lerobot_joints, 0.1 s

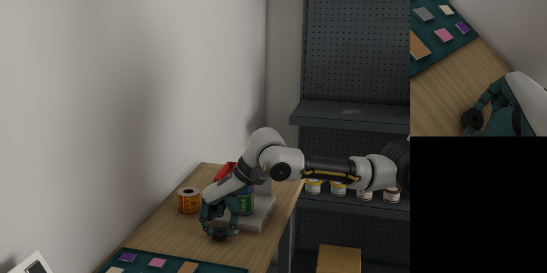R joints 33 1 70 -11 -67 19, 620 -269 24, 1 0 -100, 95 -31 1, 16, tips 17 25 124, 16 67 125, 7 45 63, -10 43 56, -22 42 51. Torso joints 418. Base. Camera 861 738 589, -20 -93 -31, -98 21 -2
{"j1.pos": 33.0, "j2.pos": 0.9, "j3.pos": 70.0, "j4.pos": -10.8, "j5.pos": -67.1, "j6.pos": 19.0, "grip.pos": 17, "thumb_x.pos": 16.9, "thumb_y.pos": 25.1, "thumb_z.pos": 124.2, "index_x.pos": 16.0, "index_y.pos": 67.2, "index_z.pos": 124.9, "middle_x.pos": 6.5, "middle_y.pos": 44.9, "middle_z.pos": 62.7, "ring_x.pos": -10.3, "ring_y.pos": 43.0, "ring_z.pos": 56.1, "little_x.pos": -21.7, "little_y.pos": 41.5, "little_z.pos": 51.0, "t1.pos": 418.4, "forward.pos": 0.0, "left.pos": 0.0, "turn_left.pos": 0.0}

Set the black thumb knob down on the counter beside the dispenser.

{"j1.pos": 33.2, "j2.pos": 0.6, "j3.pos": 69.3, "j4.pos": -12.0, "j5.pos": -67.5, "j6.pos": 20.4, "grip.pos": 2, "thumb_x.pos": 16.9, "thumb_y.pos": 29.6, "thumb_z.pos": 123.2, "index_x.pos": 15.9, "index_y.pos": 63.2, "index_z.pos": 124.3, "middle_x.pos": 6.5, "middle_y.pos": 44.9, "middle_z.pos": 62.6, "ring_x.pos": -10.7, "ring_y.pos": 42.5, "ring_z.pos": 55.6, "little_x.pos": -21.3, "little_y.pos": 41.5, "little_z.pos": 51.0, "t1.pos": 418.1, "forward.pos": 0.3, "left.pos": 0.0, "turn_left.pos": 0.0}
